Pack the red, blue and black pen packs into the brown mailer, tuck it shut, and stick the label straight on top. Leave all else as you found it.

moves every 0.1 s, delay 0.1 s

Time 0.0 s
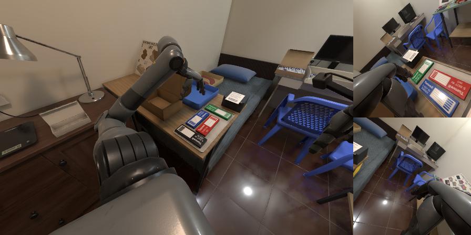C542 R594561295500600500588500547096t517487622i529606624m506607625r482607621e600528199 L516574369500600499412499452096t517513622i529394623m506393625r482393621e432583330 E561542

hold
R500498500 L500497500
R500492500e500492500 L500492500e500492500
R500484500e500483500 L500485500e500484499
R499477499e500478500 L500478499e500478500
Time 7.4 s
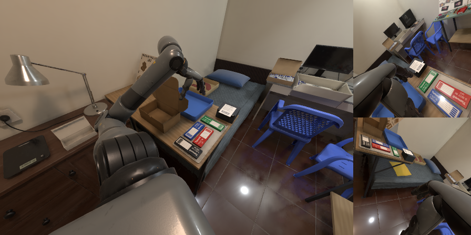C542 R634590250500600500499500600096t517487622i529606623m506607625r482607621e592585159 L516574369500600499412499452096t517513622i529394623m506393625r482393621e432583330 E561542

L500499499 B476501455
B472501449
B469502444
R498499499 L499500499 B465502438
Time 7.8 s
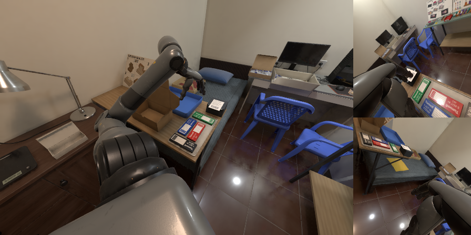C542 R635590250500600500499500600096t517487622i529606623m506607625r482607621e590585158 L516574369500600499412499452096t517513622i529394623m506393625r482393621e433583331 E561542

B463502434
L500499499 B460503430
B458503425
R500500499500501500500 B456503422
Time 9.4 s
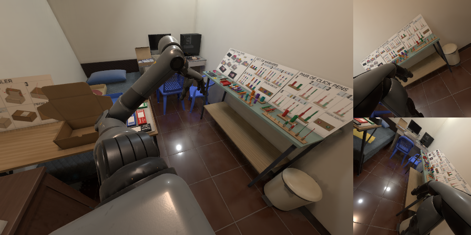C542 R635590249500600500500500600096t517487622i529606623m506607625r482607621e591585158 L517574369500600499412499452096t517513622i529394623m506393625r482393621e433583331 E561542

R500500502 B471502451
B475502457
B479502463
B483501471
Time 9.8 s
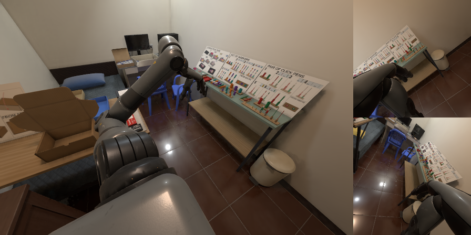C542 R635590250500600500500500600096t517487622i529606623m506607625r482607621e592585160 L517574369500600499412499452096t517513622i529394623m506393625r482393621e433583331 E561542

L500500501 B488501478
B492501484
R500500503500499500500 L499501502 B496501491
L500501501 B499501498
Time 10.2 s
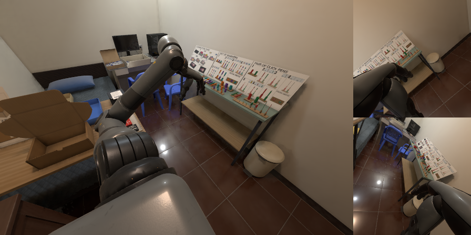C542 R635590250500600500499500600096t517487622i529606623m506607625r482607621e594585162 L516574369500600499412499452096t517513622i529394623m506393625r482393621e432583331 E561542

R501501501 B501501504
B502501510
B502501517
B503501523
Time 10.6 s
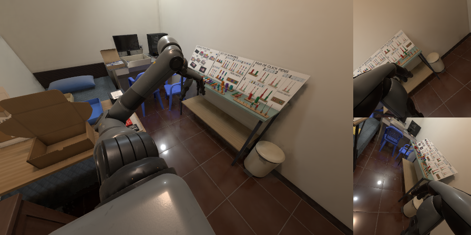C542 R635590250500600500499500600096t517487622i529606623m506607625r482607621e594585163 L516574369500600499412499452096t517513622i529394623m506393625r482393621e431583330 E561542

R499499501 L498500500 B504501529
B504501534
B504501539
B505501544
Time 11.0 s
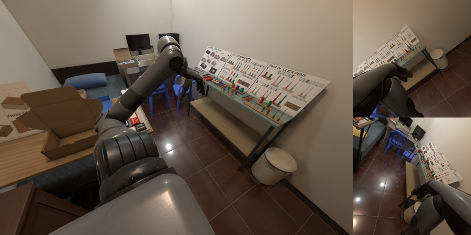C542 R635590250500600500499500600096t517487622i529606623m506607625r482607621e594585162 L516574369500600499412499452096t517513622i529394623m506393625r482393621e432584330 E561542

B506501550
L499500501 B507501554
R500500501 B507501557
B507501561
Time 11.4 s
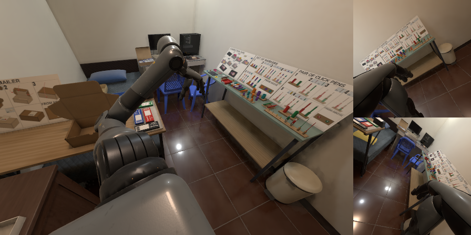C542 R635590250500600500499500600096t517487622i529606623m506607625r482607621e596585164 L516574370500600499412499452096t517513622i529394623m506393625r482393621e430584329 E561542

R499500500 B507502566
B508502571
B508502573
R500500501 B508502575
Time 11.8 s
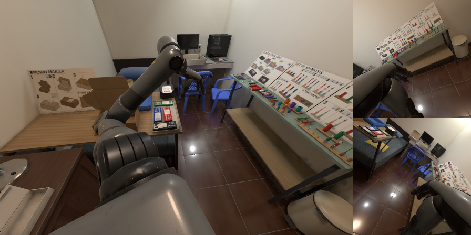C542 R634590250500600500499500600096t517487622i529606623m506607625r482607621e596585165 L516574370500600499412499452096t517513622i529394623m506393625r482393621e429584329 E561542

B508502577
B509502580
B509502581
L499500500 B509502582
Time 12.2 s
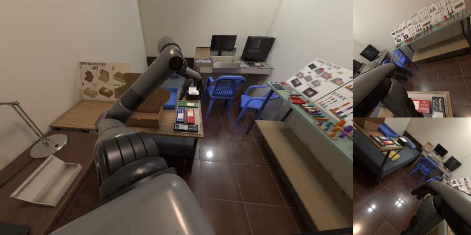C542 R634590250500600500499500600096t517487622i529606623m506607625r482607621e596585166 L516574370500600499412499452096t517513622i529394623m506393625r482393621e429584329 E561542

B509502583
B509502584
B509502583
B509502583
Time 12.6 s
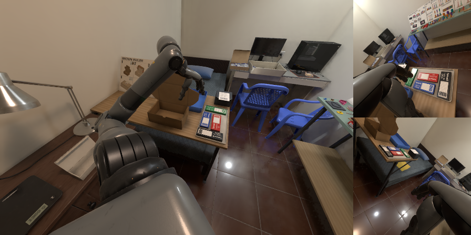C542 R634590250500600500499500600096t517487622i529606623m506607625r482607621e596585166 L516574370500600499412499452096t517513622i529394623m506393625r482393621e429584329 E561542

B509502583
B509503581
B508503580
B508503576
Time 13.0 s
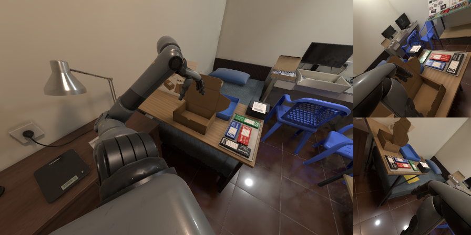C542 R634590250500600500499500600096t517487622i529606623m506607625r482607621e596585165 L516574370500600499412499452096t517513622i529394623m506393625r482393621e429584329 E561542

B507503574
B507503572
B506503569
B506503566
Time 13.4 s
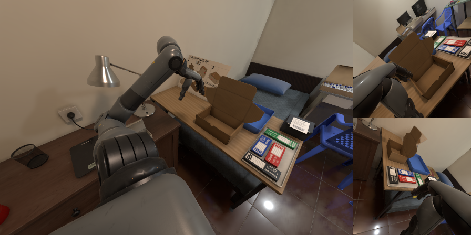C542 R634590250500600500499500600096t517487622i529606623m506607625r482607621e596585165 L516574370500600499412499452096t517513622i529394623m506393625r482393621e430584329 E561542

L500500500 B506503562
B505503559
B504503554
B504503550
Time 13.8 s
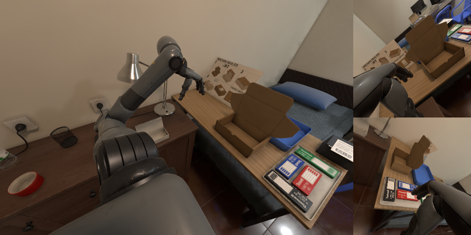C542 R634590250500600500499500600096t517487622i529606623m506607625r482607621e595585164 L516574369500600499412499452096t517513622i529394623m506393625r482393621e430584329 E561542

L500499499 B504503546
R500500499 B504503540
L501500500 B503503534
B503503528
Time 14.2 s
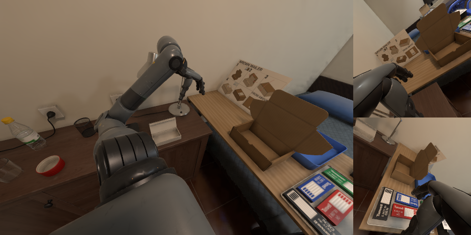C542 R634590250500600500499500600096t517487622i529606623m506607625r482607621e594585162 L516574369500600499412499452096t517513622i529394623m506393625r482393621e432584330 E561542

B502503522
B502503517
R500500498 L501500499 B501503511
hold
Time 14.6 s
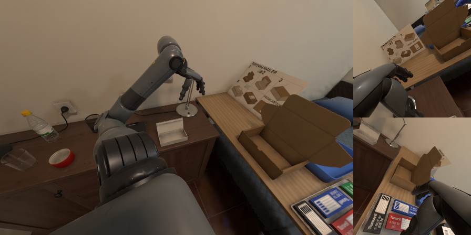C542 R634590250500600500499500600096t517487622i529606623m506607625r482607621e594585162 L516574370500600499412499452096t517513622i529394623m506393625r482393621e432584330 E561542

hold
R500499500
hold
hold
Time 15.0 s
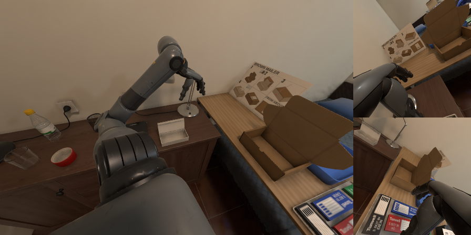C542 R634590250500600500499500600096t517487622i529606623m506607625r482607621e594585162 L516574369500600499412499452096t517513622i529394623m506393625r482393621e432584331 E561542

hold
hold
hold
B500500500 E494500
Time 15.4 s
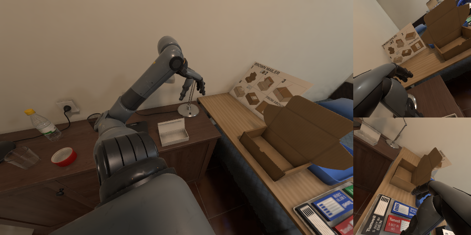C542 R634590250500600500499500600096t517487622i529606623m506607625r482607621e594585162 L516574369500600499412499452096t517513622i529394623m506393625r482393621e432584330 E561542

E474500
E442500
E409500
E382501
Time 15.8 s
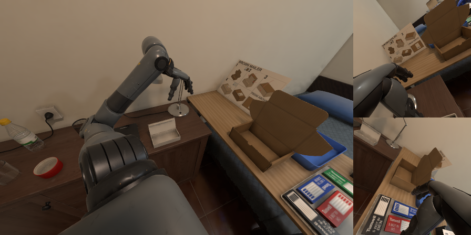C542 R627590277500600500479500598096t517487622i529606623m506607625r482607621e605585182 L488574370500600499423499436096t517513622i529394623m506393625r482393621e413584315 E550542

E366501
E365501
E378500
E404500
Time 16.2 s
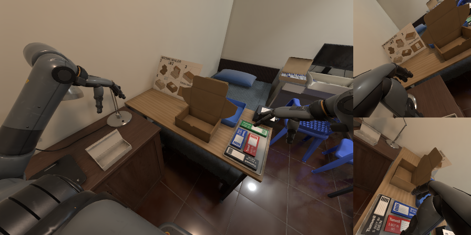C542 R580590339500600500429500571096t517487622i529606623m506607625r482607621e612585247 L412574342500600499470499405096t517513622i529394623m506393625r482393621e379583256 E517542

E439500
hold
hold
hold
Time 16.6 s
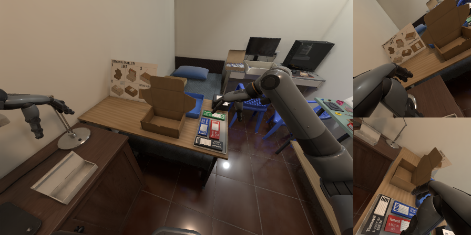C542 R555590354500600500416500555096t517487622i529606623m506607625r482607621e606585271 L390574322501600499491499400096t517513622i529394623m506393625r482393621e375583231 E505542

hold
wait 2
R501513508500496500500t500501501i500499501m500498500r500498500 L513505511504504499500t500499500i500501500m500502500r500502500
R502527516500492500500t500507502i499493501m500493500r501493500 L527511523507507499500t500493502i499507501m500507500r501507500
R502536522500490500500t500511501i499489501m500488500r501488500 L536516531508508499500t500489502i499512501m500512500r501512500
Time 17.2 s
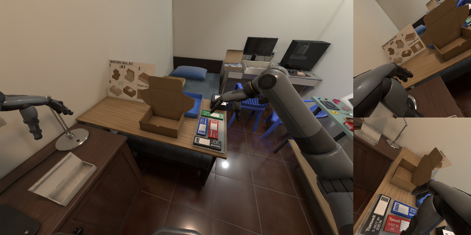C542 R555592356500600500415500552096t517488622i529605624m506607625r482606621e605585272 L392575324501600502489502401096t517512622i529395624m506393625r482394621e376584231 E505542

R502540524500490500500t500514501i499486500m500488500r501488500 L539517534509509498500t500486501i499514501m500512500r501512500
R502541524501490500500t500512500i499488500m500488500r501488500 L537517536510509498500t500488500i499506500m500512500r501511500
R502539523501490500500t500503500i500498500m500499500r501493500 L534517537510509498500t500493500i500504500m500501500r500505500
R502536521501490499500t500514500i499492500m500494500r501494500 L529518541510510497500t500501500i500501500m500501500r500501500
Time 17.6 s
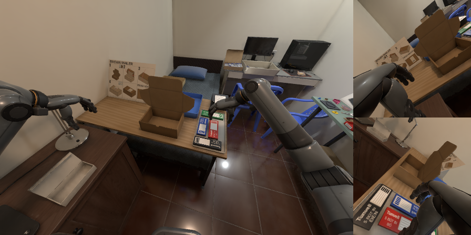C542 R556611366500600500407500537069t517504624i527588625m506591625r484590621e597588279 L409583340505599515475516405071t517496624i528409625m506409625r484410621e376586238 E505542

R502531519501491499500t500504500i500497500r500497500 L522519545510511496500t500496500i500502500m500501500r500502500
R501518511501495500500 L514519548511512495500t500483499i499507500m500506499
R500505503m500498500 L507518548512514494500t500500499i500502500m500502500
L500517548512515493500t500504500m500501500
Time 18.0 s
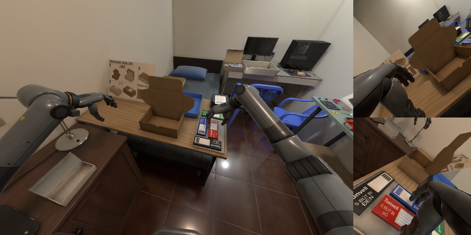C542 R556622373500600500404500527061t517509624i527585625m506586625r484586621e592587283 L418591360515595527460531414058t517487624i527414625m506412624r484412621e379589249 E505542

L496517548512515493500
L494516545512515494500
L494514539511513494500
L497508523507508496500
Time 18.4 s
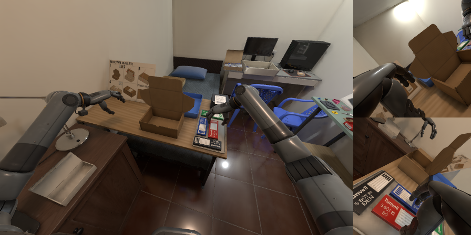C542 R556621373500600501404500527061t517508624i527585625m506586625r484586621e592587283 L417598380531588537446548431066t517494624i527412625m506412624r484412621e386593264 E505542

hold
L500499499501500500500
hold
R500502500t500498500i500502500m500501500r500501500
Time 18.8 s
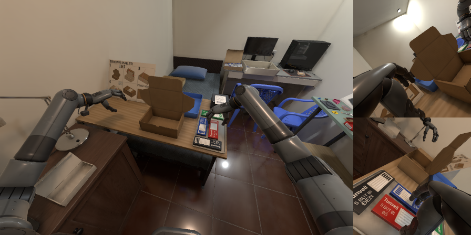C542 R556621373500600501404500527061t517508624i527585625m506586625r484586621e592587283 L417599384535585540444553436066t517494624i527412625m506412624r484412621e387594266 E505542

R502513500
R504524499500499500500
R503525498r500501500
R502520499500500500500
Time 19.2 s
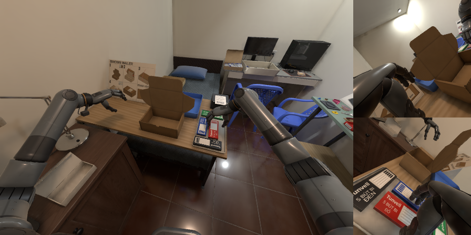C542 R558628372500600501404500526064t517506624i527587625m506587625r484587621e592590282 L417599384535585540444553436066t517494624i527412625m506412624r484412621e387594266 E505542

R505511498
R509504497
R506502498
R500501500i500499500
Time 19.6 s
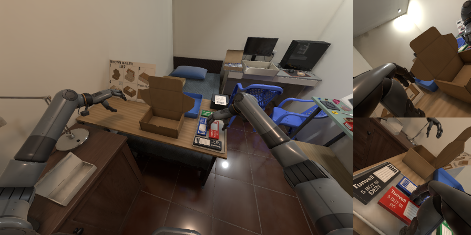C542 R560632372499600501404499527066t517506624i527588625m506588624r484587621e592590281 L417599384535585540444553436066t517494624i527412625m506412624r484412621e387594266 E505542

R497506501
R498511501i500499500
R499510500
hold
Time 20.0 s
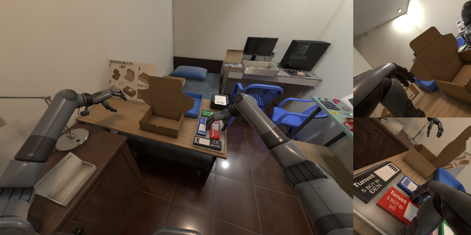C542 R559634372500600501404500527065t517506624i527587625m506587624r484587621e591591281 L417599384535585540444553436066t517494624i527412625m506412624r484412621e387594266 E505542

Rt500503500i500497500m500497500r500497500
R500502500t500508500i499495500m500495500r501492500
Rt500510500i499495500r500495500
Rt500505500i499495500m500495500r500495500
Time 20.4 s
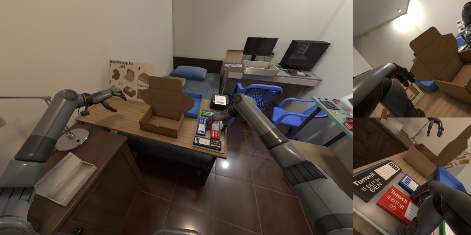C542 R559634372500600501404500527059t517509624i527583625m506584624r484582621e591591281 L417599384535585540444553436066t517494624i527412625m506412624r484412621e387594266 E505542

Rt500504500i500495500m500495500r500496500
Rt500499500i500499500m500495500
Rt500505500i500499500m500501500r500499500
Rt501511499i500496500m500501500r500499500
R501499500t501515499i500494500m500499500
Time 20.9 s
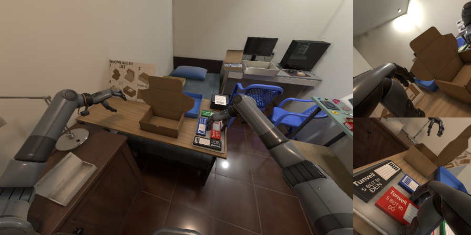C542 R559634372500600501404500527054t517510624i527580625m506580624r485579621e591591281 L417599384535585540444553436066t517494624i527412625m506412624r484412621e387594266 E505542

R500488500
R500475500t500514499i499491499m500495499
R500465500
R500464499m500495499r500497499
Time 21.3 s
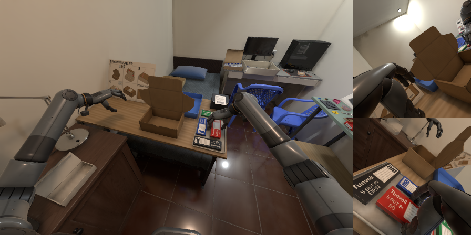C542 R559627372500600500404500527051t517513624i527580625m506581624r484580621e593588281 L417599384535585540444553436066t517494624i527412625m506412624r484412621e387594266 E505542

R500477499
hold
hold
hold
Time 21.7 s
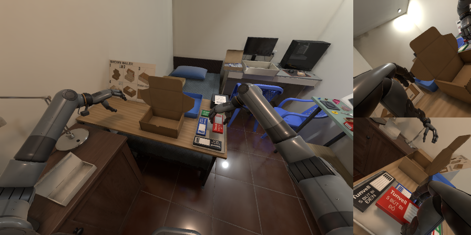C542 R559619372500600501404500527051t516513624i527580625m506580624r484579621e593587282 L417599384535585540444553436066t517494624i527412625m506412624r484412621e387594266 E505542

hold
R494495492500508500500
R487491484500516500500
R483488477500519500500
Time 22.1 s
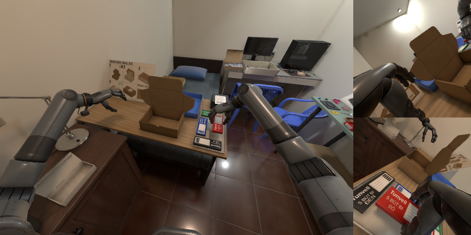C542 R557618369500600500406500535051t516513624i527580625m506580624r484579621e596590277 L417599384535585540444553436066t517494624i527412625m506412624r484412621e387594265 E505542

R480486474500519500500
R474487477500519500500
R470489482500519501500
R467492490500519501500
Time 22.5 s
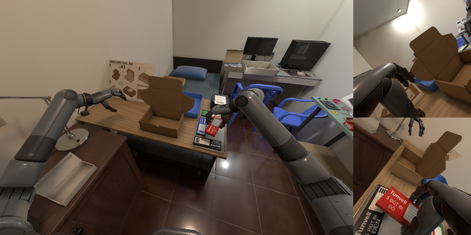C542 R547613360501600501420500560051t516513624i527580625m506580624r484579621e600595270 L417599384535585540444553436066t517494624i527412625m506412624r484412621e387594266 E505542

R465494496499519500500
R463495502499519500500
R463497507500519500500
R464498510500519500500
